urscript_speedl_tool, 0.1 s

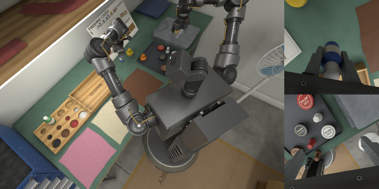R 229 762 857, 0 100 0, 82 0 57, 110. L -181 840 736, 0 100 1, 36 0 -93, 33. Base. Camera 958, -4 89 45, 100 4 0

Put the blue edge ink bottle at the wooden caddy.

speedl(in_tool([0.000, 0.000, 0.000, 0.00, 0.00, 0.00]), a=5) # right
rq_move(0) # right
speedl(in_tool([0.000, 0.000, 0.000, 0.00, 0.00, 0.00]), a=5) # left
rq_move(192) # left
set_base([0.003, 0.000, 0.55])
